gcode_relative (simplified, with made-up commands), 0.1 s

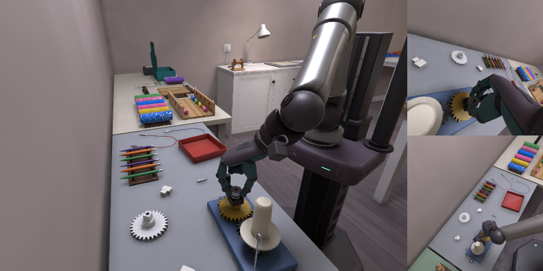R 545 57 82, 0 1 -100, 51 -86 -1, 18, tips 15 29 124, 24 62 125, 6 63 125, -9 40 61, -21 39 55. Camera 858 360 435, -53 -73 -43, -81 59 -1

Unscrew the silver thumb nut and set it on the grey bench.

G91 G1 X-1.0 Y-0.1 Z0.0 A0.1 B0.2 C10.3 S3.1
M100 (thumb) 0.0 0.9 0.0
